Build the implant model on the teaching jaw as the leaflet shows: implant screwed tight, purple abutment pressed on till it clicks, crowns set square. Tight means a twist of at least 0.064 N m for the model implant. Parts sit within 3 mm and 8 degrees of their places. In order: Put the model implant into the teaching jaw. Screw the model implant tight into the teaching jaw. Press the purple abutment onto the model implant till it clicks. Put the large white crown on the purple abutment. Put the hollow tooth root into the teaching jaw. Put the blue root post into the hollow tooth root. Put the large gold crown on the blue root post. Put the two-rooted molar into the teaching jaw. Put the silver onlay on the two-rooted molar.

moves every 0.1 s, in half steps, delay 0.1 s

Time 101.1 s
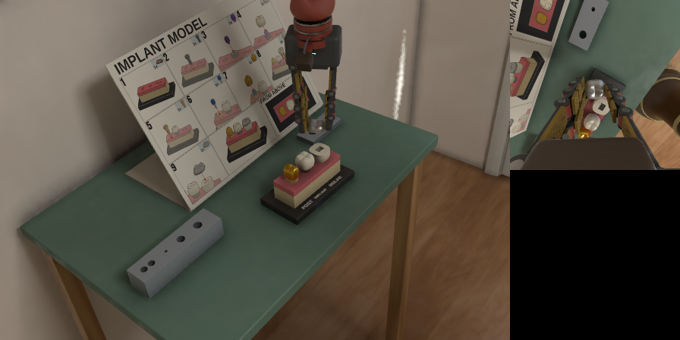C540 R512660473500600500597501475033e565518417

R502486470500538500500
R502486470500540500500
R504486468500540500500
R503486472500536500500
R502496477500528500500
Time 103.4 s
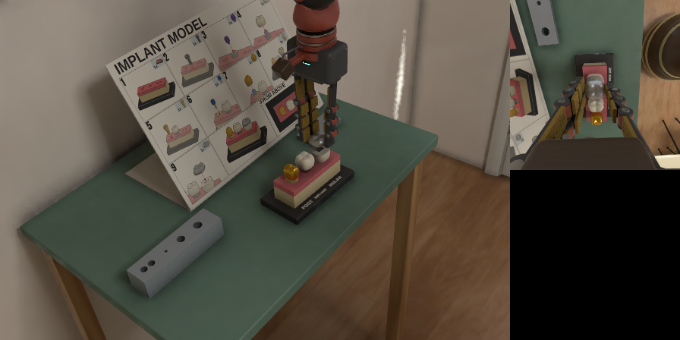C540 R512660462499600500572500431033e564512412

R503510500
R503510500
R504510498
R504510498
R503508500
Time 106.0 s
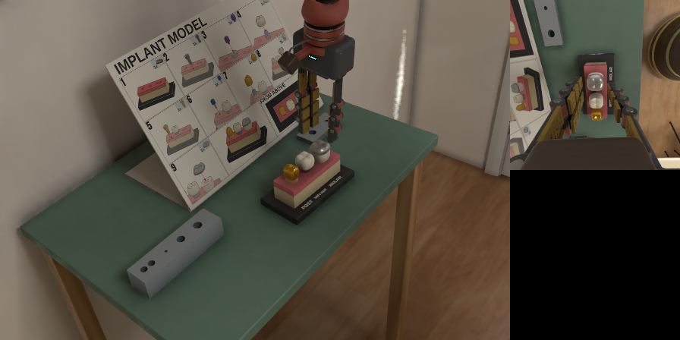C540 R514654461493600507571510431042e568504408

R516472485526500526500
R513472489527500527500
R514474491527502527500
R514474488524502525500
R511476488519500521500
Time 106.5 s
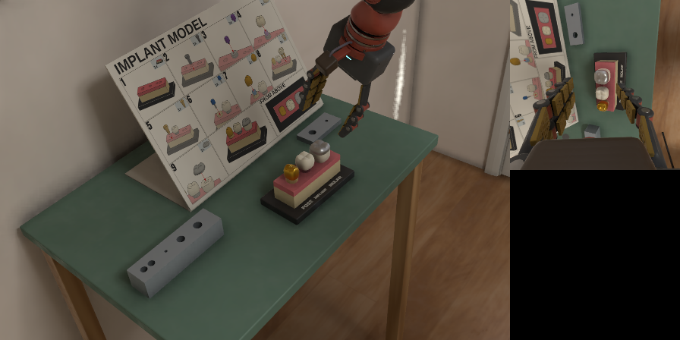C540 R517646458470590530564543437070e577493399

R510482493514500515500
R508490496509500509500
R504494498505500504500
hold
hold
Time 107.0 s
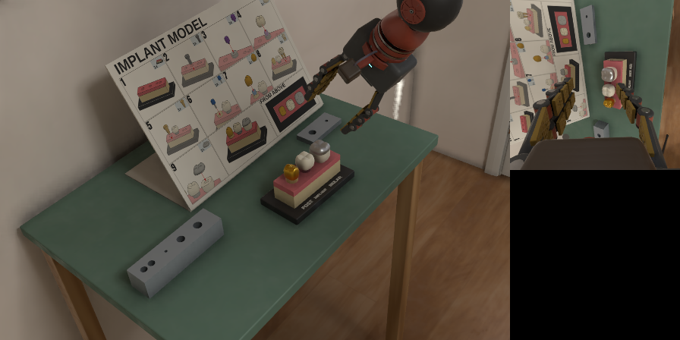C540 R519643456459582540558557442070e580492396

hold
hold
hold
R503496500
hold
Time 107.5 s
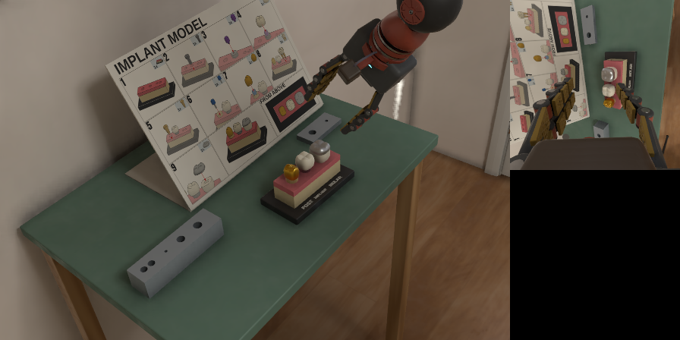C540 R519643456459582541558557442070e580492396

hold
hold
hold
hold
hold
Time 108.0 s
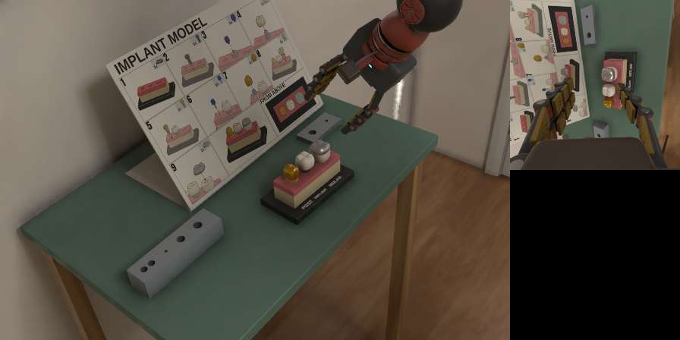C540 R519643456459582541558557442070e580492396

done
